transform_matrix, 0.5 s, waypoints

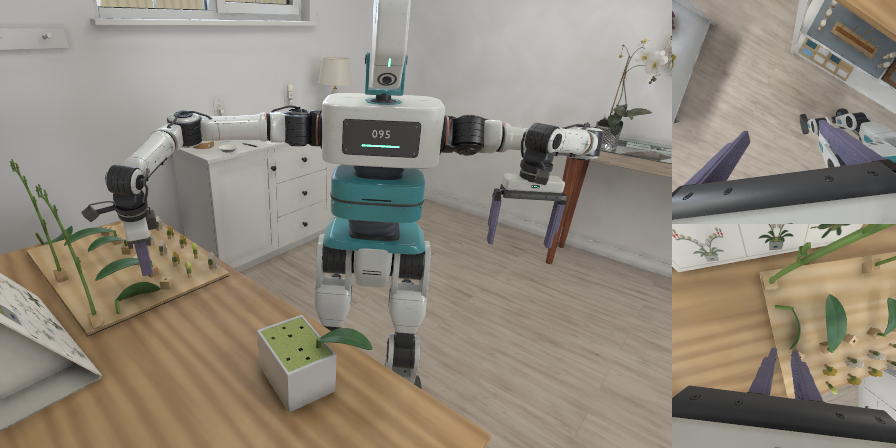R 395 -571 134, -22 -10 -97, -83 -51 24, 27. L 278 361 218, 0 0 -100, 0 -100 0, 128. Base. Camera 1283 -2 713, -90 -9 -43, -11 99 2
right matrix: 0.521 -0.825 -0.219 0.395 -0.853 -0.512 -0.102 -0.571 -0.028 0.240 -0.970 0.134; gripper: 0.027
left matrix: 1.000 0.000 0.000 0.278 0.000 -1.000 -0.001 0.361 0.000 0.001 -1.000 0.218; gripper: 0.128
base: 0.000 0.000 0.000

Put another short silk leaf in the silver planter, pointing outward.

right matrix: 0.578 -0.787 -0.216 0.373 -0.816 -0.558 -0.151 -0.616 -0.002 0.264 -0.965 0.100
